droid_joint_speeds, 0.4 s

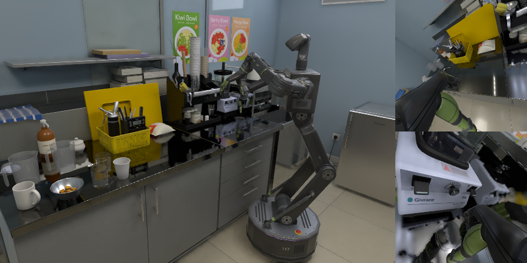R joints 51 83 -78 96 44 -72 110, 377 -590 78, 0 1 -100, 15 -99 -1, 65, tips 15 -8 124, 15 101 125, 6 43 74, -10 41 66, -21 39 59. L joints 108 62 -78 125 80 -91 62, 427 226 391, 0 0 -100, -100 0 0, 96, tips 15 12 123, 21 -106 124, 4 -106 125, -13 -107 122, -28 -104 102. Torso joints 479. Base. Camera 371 1801 707, 15 -93 -33, -99 -17 2

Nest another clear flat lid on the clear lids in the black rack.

[0.07, -0.06, -0.21, -0.10, -0.04, 0.12, 0.08, 0.32, 0.000, 0.000, 0.000, 0.000, 0.000, 0.000, 0.000, 0.000, 0.000, 0.000, 0.000, 0.000, 0.000, 0.000, 0.000, 0.00, 0.00, 0.00, 0.00, 0.00, 0.00, 0.00, 0.00, 0.000, 0.000, 0.000, 0.000, 0.000, 0.000, 0.000, 0.000, 0.000, 0.000, 0.000, 0.000, 0.000, 0.000, 0.000, 0.000, 0.000, 0.000, 0.000]
